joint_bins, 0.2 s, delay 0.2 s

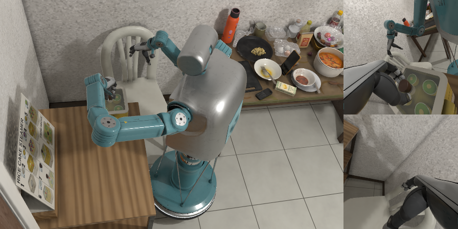R joints 29 13 -13 126 9 -108 19, 480 -200 133, 0 0 -100, 100 0 0, 96, tips 15 -12 123, 21 106 124, 4 106 125. L joints 130 54 -123 113 128 -46 -39, 436 166 235, -1 0 -100, -18 98 0, 38, tips 15 -20 125, 24 -73 125, 7 -74 125. Torso joints 292. Base. Camera -186 1049 1624, 18 -55 -81, -88 -46 12

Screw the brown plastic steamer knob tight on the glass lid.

129 128 128 128 128 127 128 255 128 128 128 128 128 128 128 128 128 152 118 105 148 65 140 238 101 128 128 128 128 128 128 128 128 128 128 128 128 128
